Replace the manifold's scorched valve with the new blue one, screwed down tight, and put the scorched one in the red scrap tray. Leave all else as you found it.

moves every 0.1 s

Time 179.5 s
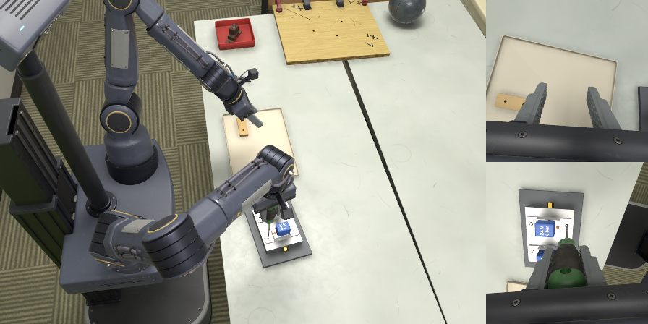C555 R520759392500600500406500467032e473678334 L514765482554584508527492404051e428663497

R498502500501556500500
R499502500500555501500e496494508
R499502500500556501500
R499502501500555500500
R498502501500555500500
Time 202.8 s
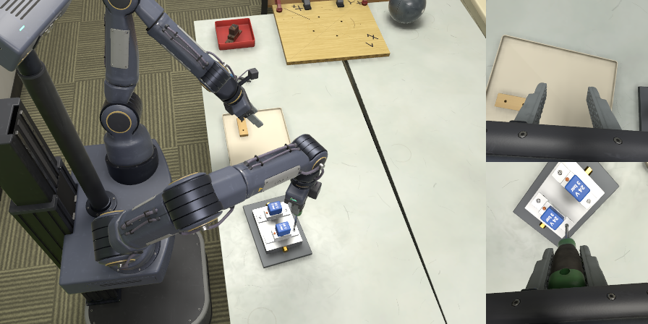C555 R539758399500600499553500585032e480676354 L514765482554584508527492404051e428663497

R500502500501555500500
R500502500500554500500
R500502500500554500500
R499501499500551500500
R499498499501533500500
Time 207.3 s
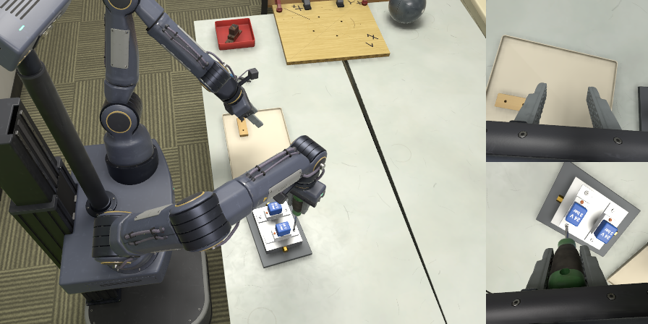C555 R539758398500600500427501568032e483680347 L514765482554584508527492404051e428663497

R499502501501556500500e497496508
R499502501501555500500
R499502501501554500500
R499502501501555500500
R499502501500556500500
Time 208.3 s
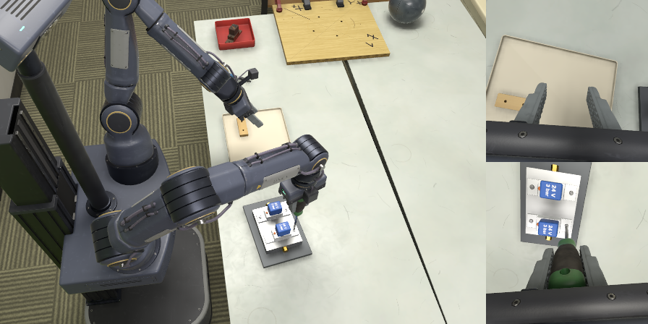C555 R540759399500600500591500541032e478674357 L514765482554584508527492404051e428663497

R499502499500551500500
R499502499500534500500
hold
R499501500500503500500
hold
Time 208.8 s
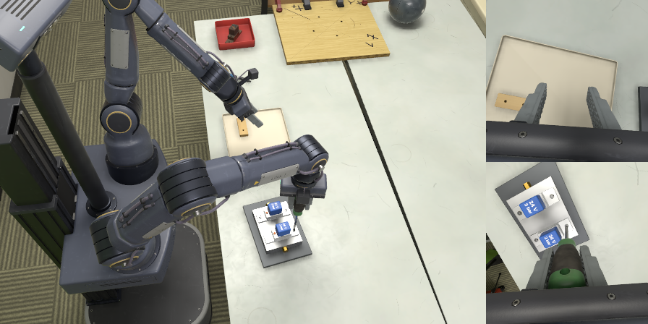C555 R540759399500600500600500493032e477673360 L514765482554584508527492404051e428663497

hold
R499498499
R499495499500496500500
R498494500500478500500
R498496501500459500500
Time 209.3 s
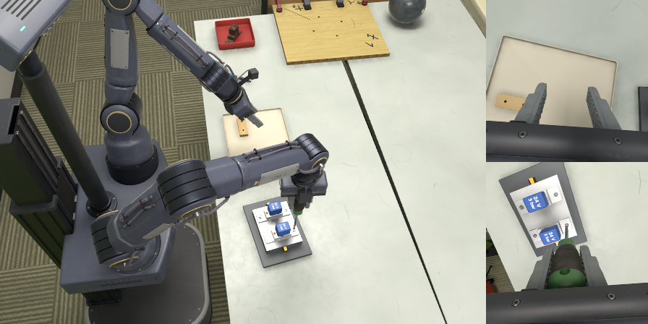C555 R540757399500600500599500513032e477673360 L514765482554584508527492404051e428663497

R498499500500448500500e507506488
R499500499500446500500
R498499499500446500500
R498499500500445500500
R498499500500445500500
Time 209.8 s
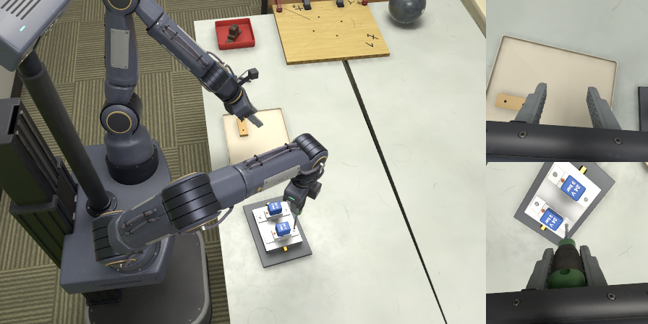C555 R539757399500600500544500590032e479675354 L514765482554584508527492404051e428663497

R499499500500446500500
R498499499500446500500
R499499498500446500500e507508489
R499499499500446500500
R499499499500447500500
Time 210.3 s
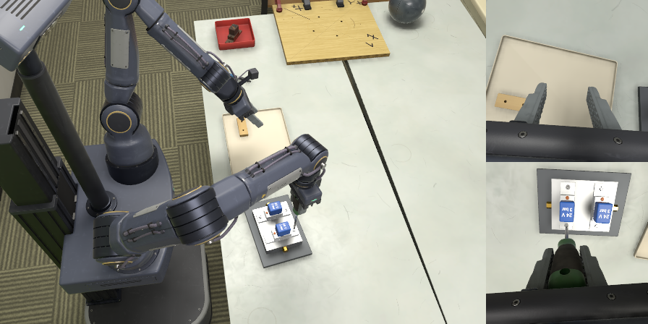C555 R539757398500600500451500587032e482679349 L514765482554584508527492404051e428663497

R498500499500446500500
R499500499500445500500
R500499499500446500500e507510491
R500499499500445499500
R500499499500445499500
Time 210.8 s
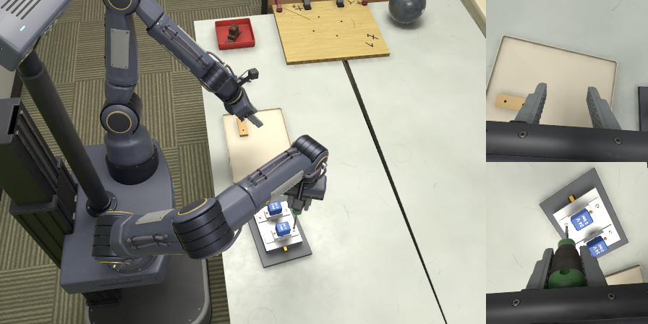C555 R539757398500600500400500507032e484683344 L514765482553584508527492404051e428663497

R499499499500445500500
R500499500500445500500e508512492
R500500500500446500500
R500499499500446500500
R500499500500445499500
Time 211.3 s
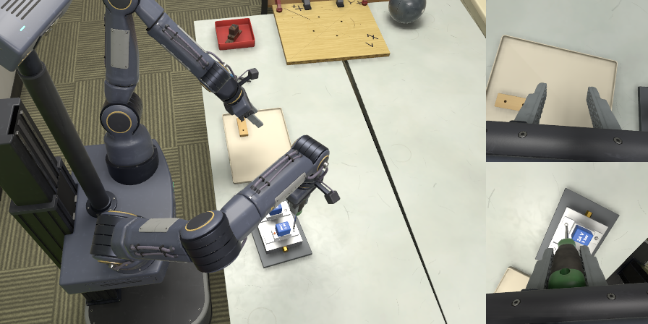C555 R540757398500600500439500421032e488688340 L514765482554584508527492404051e428663497

R500499500500446499500e508513493
R499500501500449500500
R500503500500468500500
R499505500500491500500
R499504500500519500500
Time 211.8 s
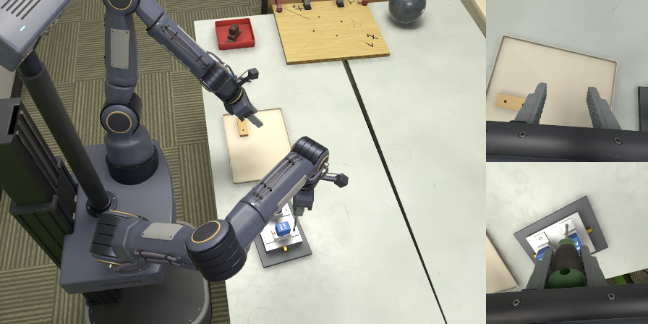C555 R540759398500600500489500401032e490692338 L514765482554584508527492404051e428663497

R498502500500541500500
R498501499500553500500
R498501499500555500500e495491506
R498501500500556501500
R498501500500556501500
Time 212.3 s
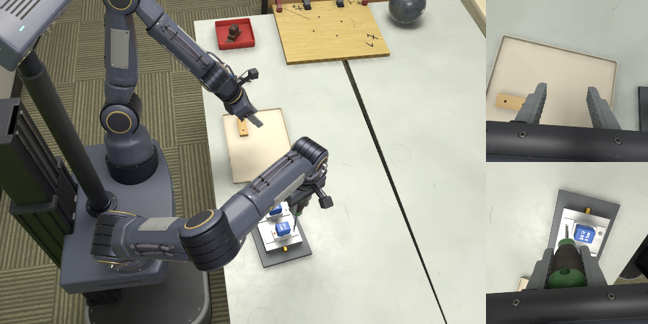C555 R540759398500600500413500451032e487687341 L514765482554584508527492404051e428663497

R497501500500555500500
R497501500500555500500
R498501500500555501500e497494508
R498501501500555501500
R498501501500554501500
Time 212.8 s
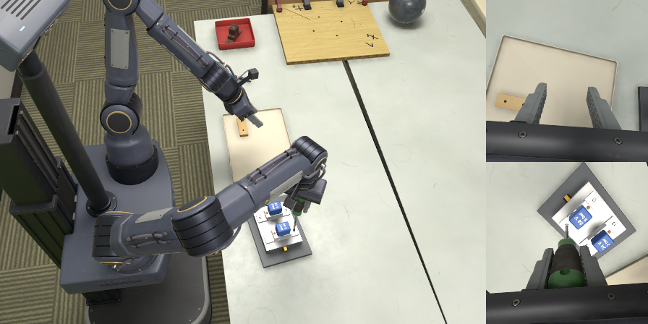C555 R539759398500600500411500545032e484682345 L514765482553584508527492404051e428663497

R498501501500554500500
R498501501500554501500
R499501501501554501500
R499501501501555500500e498496507
R499501501500556500500
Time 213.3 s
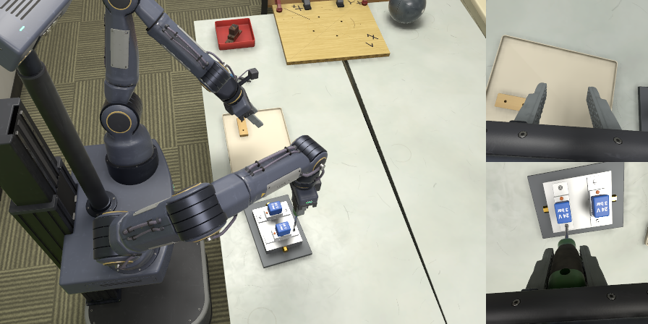C555 R539759399500600500487501599032e481678350 L514765482554584508527492404051e428663497

R499501501500555500500
R500501500501555500500
R500501500501554500500
R500501500500555500500
R500501500500555500500
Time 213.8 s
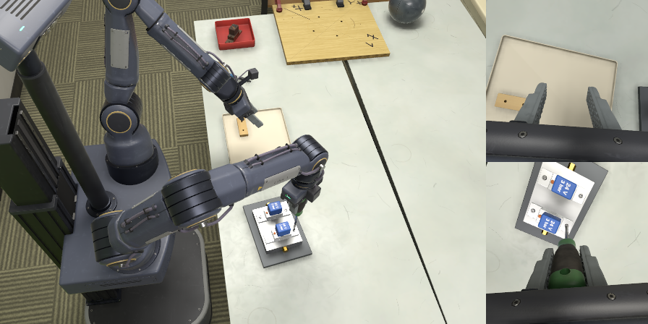C555 R540759399500600500576500565032e479675355 L514765482554584508527492404051e428663497

R500501500500555500500
R499501500500555500500e498497508
R499501500500551500500
R499498499500533500500
R499495499500509500500
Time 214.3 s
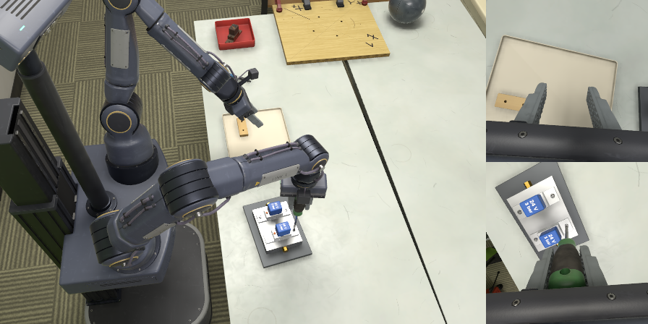C555 R540759399500600500600500494032e477673360 L514765482553584508527492404051e428663497

R498494500500481500500
R498496500500459500500
R498499500500448500500
R499499500500446500500
R498499500500446500500
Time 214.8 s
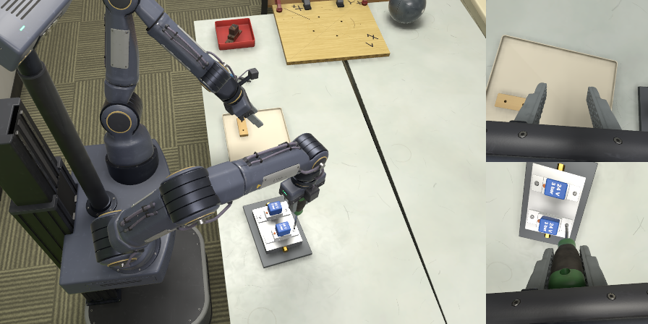C555 R540757399500600500575500566032e478674356 L514765482554584508527492404051e428663497

R498499500500446500500
R498499499500446500500e506508488
R499499499500446500500
R499499499500446500500
R499499499500445500500
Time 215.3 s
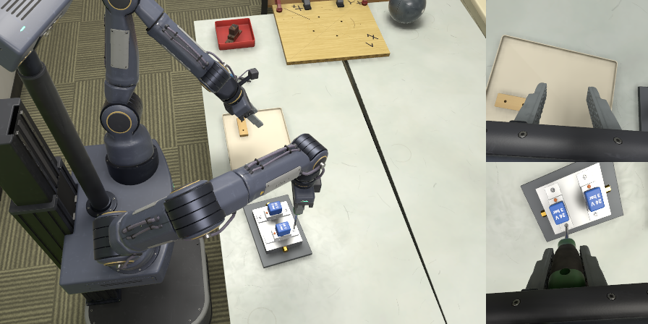C555 R539757399500600500488500599032e480677351 L514765482554584508527492404051e428663497

R498500499500445500500
R498500499500446500500
R499499499500446500500
R500499499500445500500e508510489
R500499499500445500500
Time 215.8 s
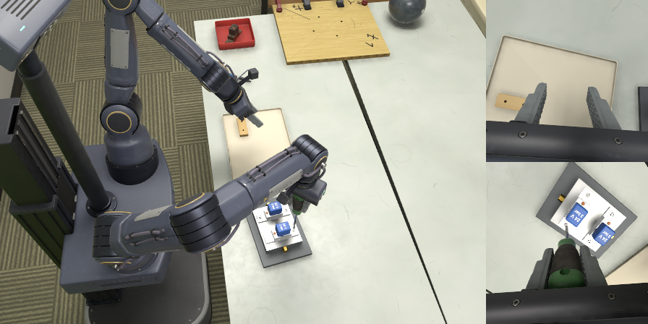C555 R539757398500600500411500545032e483681346 L514765482554584508527492404051e428663497

R500499499500445500500
R499499500500445500500
R499499499500447499500
R499499499500446499500e507512491
R500499499500445500500
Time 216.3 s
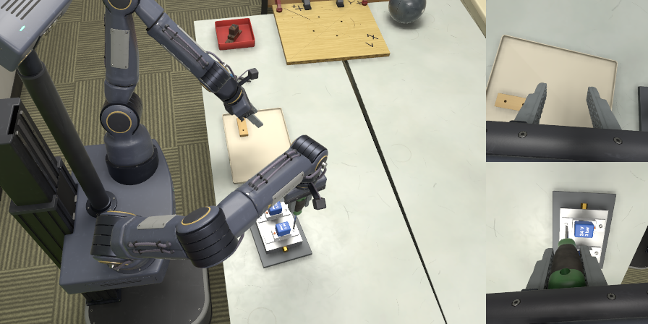C555 R539757398500600500413500450032e486686341 L514765482554584508527492404051e428663497

R501500500500446500500
R501499501500446500500
R500499500500447500500
R500499500500448500500
R499500500500467500500
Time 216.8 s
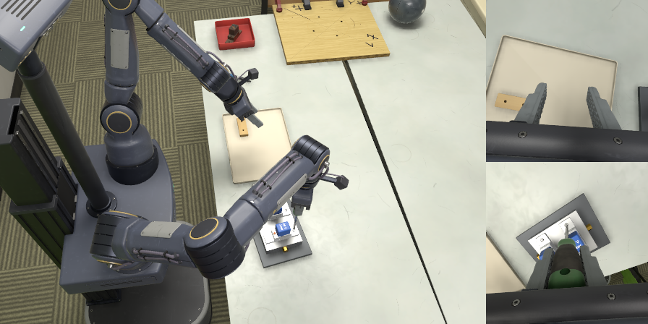C555 R540757398500600500488500401032e489691339 L514765482554584508527492404051e428663497

R499499500500487499500
hold
R499499500500500500500
hold
hold
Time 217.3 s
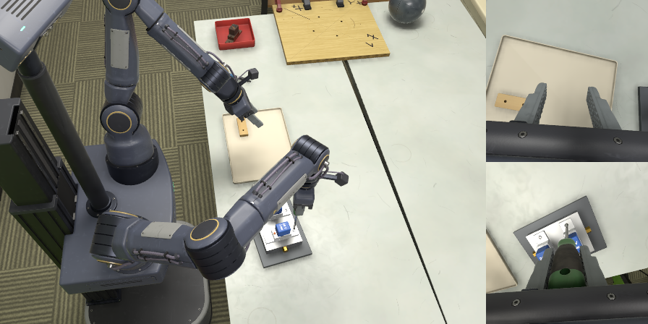C555 R540757398500600500493500400032e490692338 L514765482554584508527492404051e428663497

R499502500e503505498
R499505500500504500500
R499505499500522500500
R498502499500541500500
R498501499500552500500
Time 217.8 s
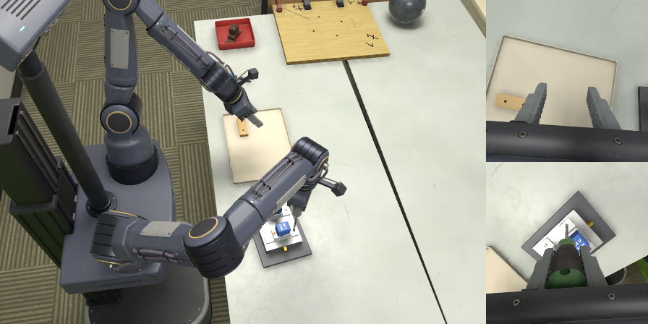C555 R540759398500600500455500411032e489691339 L514765482554584508527492404051e428663497

R498501500500554500500
R498501500500555500500e496492507
R498501500500555500500
R498501500500554500500
R498501500500555500500
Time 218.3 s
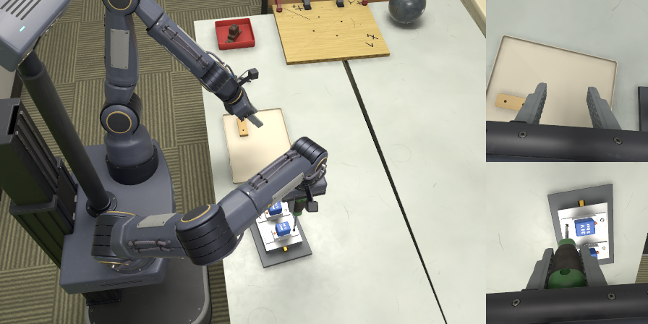C555 R539759398500600500401500488032e486685342 L514765482554584508527492404051e428663497

R498501500500554500500
R498501501500554501500
R498501501500554501500e498494508
R498501501500556500500
R498501501501555500500
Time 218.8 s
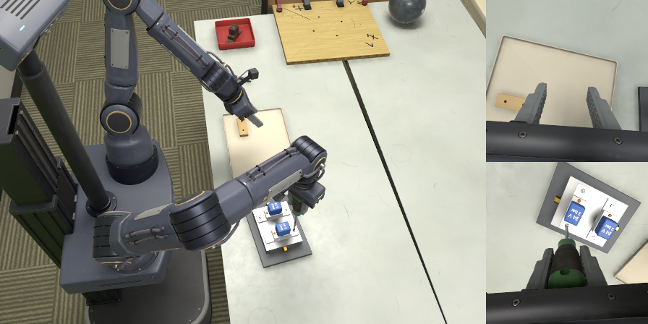C555 R539759398501600500435501576032e483680347 L514765482554584508527492404051e428663497

R499501501501554501500
R499501501501554501500
R499501501500555500500
R499501501500554500500e498496509
R499501501500554500500
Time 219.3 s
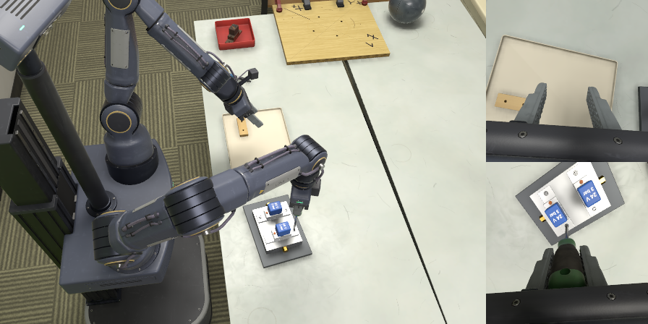C555 R539759399500600500527500596032e480677352 L514765482554584508527492404051e428663497

R500501500501554500500
R500501500501555500500
R500501500501555500500
R500502500500554500500
R500502500500554500500
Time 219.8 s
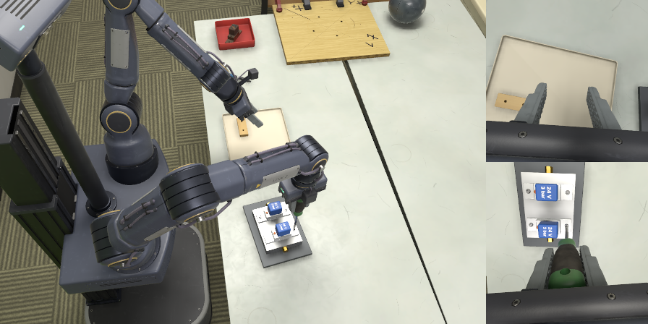C555 R540759399500600500595500531032e478674358 L514765482554584508527492404051e428663497

R500501500500550500500e498498508
R499498500500532500500
R499495500500509500500
R498494500500480500500
R498496500500459500500
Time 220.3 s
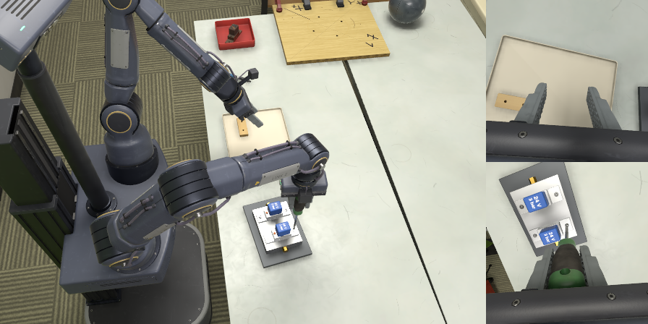C555 R540758399500600500599500514032e477673359 L514765482554584508527492404051e428663497

R498499500500449500500
R498499500500446500500
R498499500500446500500
R498499499500445500500
R499500499500446500500e507508488
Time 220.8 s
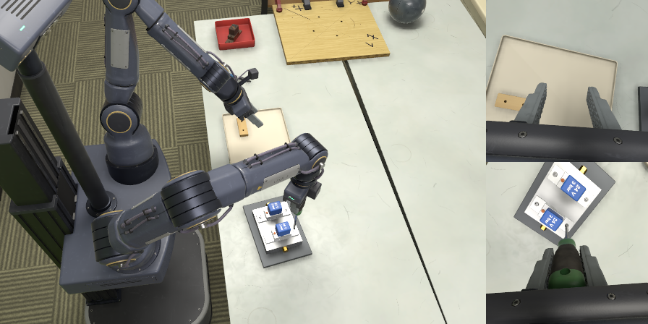C555 R539758399500600500544500590032e479675355 L514765482554584508527492404051e428663497

R499499499500446500500
R499499499500446500500
R498499499500446500500
R498500499500446500500
R499499499500446500500
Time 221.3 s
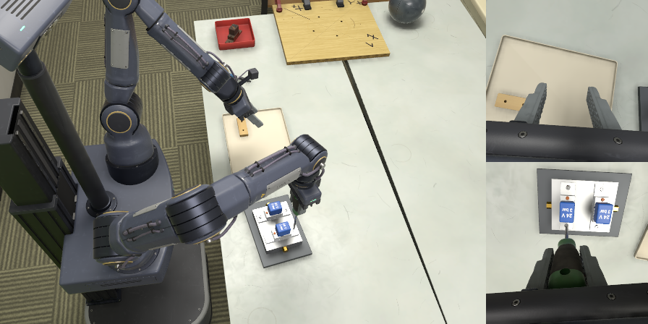C555 R539758398500600500450500587032e481678349 L514765482554584508527492404051e428663497

R499499499500446500500e507510490
R499499499500446500500
R500499499500445500500
R500499499500446500500
R500499499500446500500
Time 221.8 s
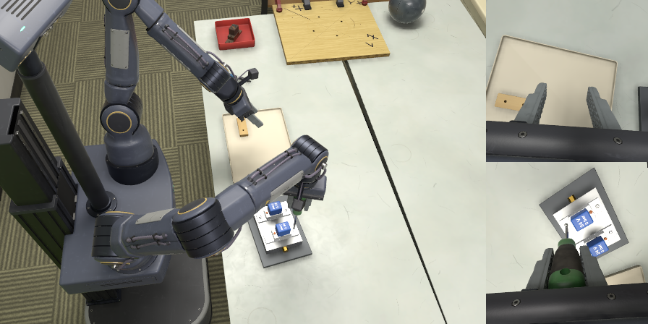C555 R539758398500600500400500507032e484683344 L514765482554584508527492404051e428663497

R499499499500445500500e508511491
R499499500500445499500
R500500500500446499500
R500499500500446500500
R500499500500445500500
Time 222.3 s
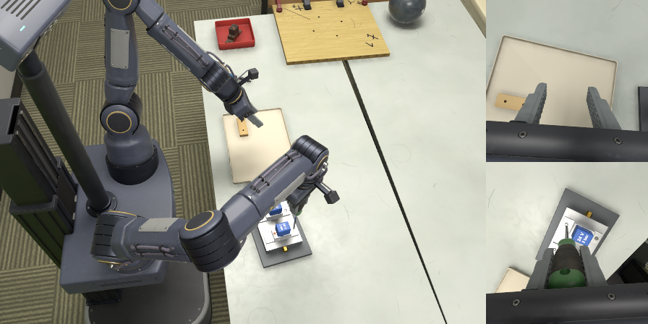C555 R540757398500600500439500421032e487688340 L514765482554584508527492404051e428663497

R500500500500446500500e508514493
R500500500500450500500
R500503500500468500500
R499505500500491500500
R498505500500521500500
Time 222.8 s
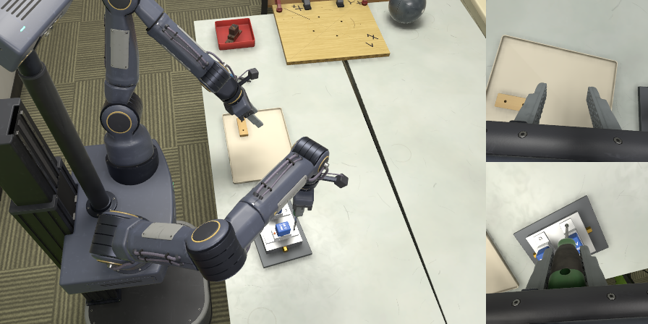C555 R540759398500600500488500401032e490692338 L514765482554584508527492404051e428663497

R498502499500544500500
R498501499500555500500e496491506
R498502500500557500500
R498502500500558500500
R498502500500558501500
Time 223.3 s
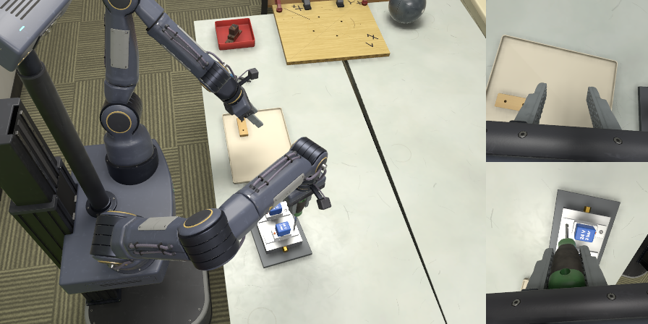C555 R539759398501600500411501455032e487687341 L514765482554584508527492404051e428663497

R498502500500557501500
R498502500500558501500e496492509
R497502500500558500500
R498502501500559501500
R498502501500559501500
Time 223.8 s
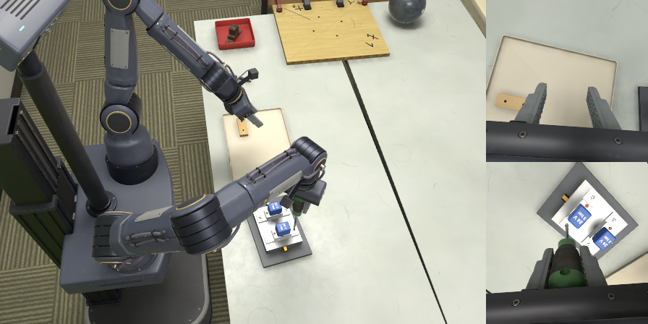C555 R539759398500600500415500553032e484681346 L514765482554584508527492404051e428663497

R498502501500558501500e497494509
R498502501500559500500
R498502501501559501500
R499502501501558501500
R499502501501559501500
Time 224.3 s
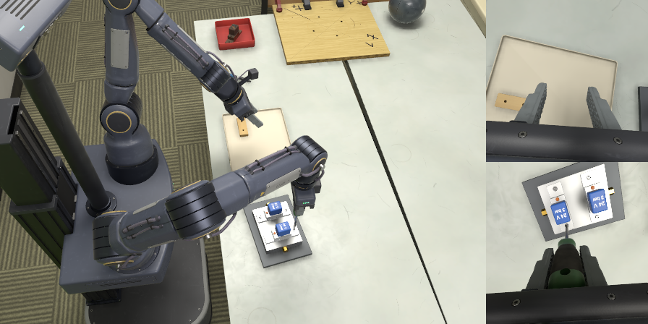C555 R539759399500600500502500600032e481677351 L514765482554584508527492404051e428663497

R499502501500558500500
R499502501500558500500e498496509
R500502500501557500500
R500502500501558500500
R500503500501559500500
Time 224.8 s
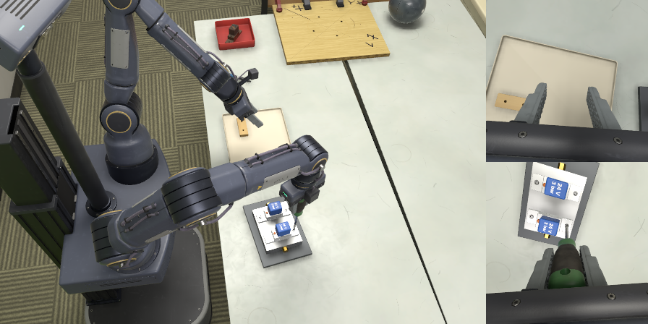C555 R540759399500600500586500551032e479675356 L514765482554584508527492404051e428663497

R500503500500560500500
R500503499501559500500
R499503499500557500500
R499503499500545500500
R499503499500532500500e499500504
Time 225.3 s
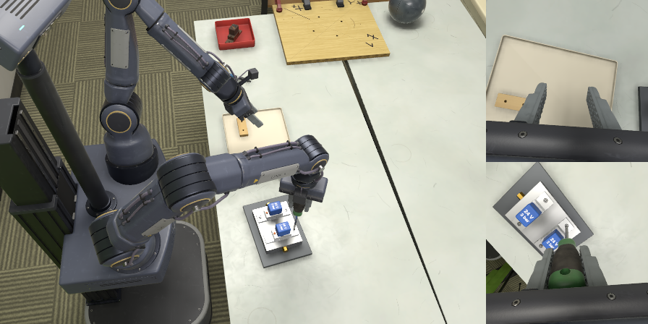C555 R540759399500600500594500466032e477672362 L514765482553584508527492404051e428663497

R499503499500524500500
R499503499501523500500
R499503499501523500500
R499503499500522500500
R499503499500516500500
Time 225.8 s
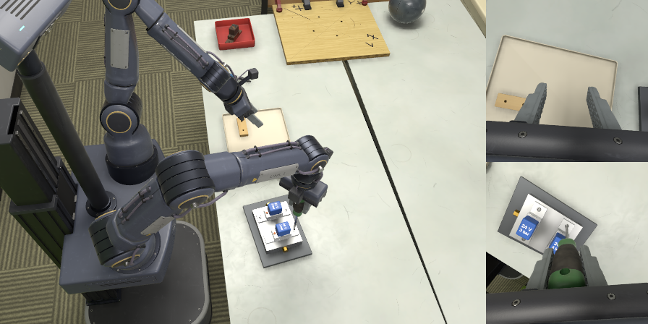C555 R540759399500600500579500438032e476672364 L514765482554584508527492404051e428663497

hold
hold
R499499499500499500500 L498496500489496502500e494502509
R499494499500494500500 L498492501479491504500e487504516
R498485500502492500500 L498490503474488506500e487506517
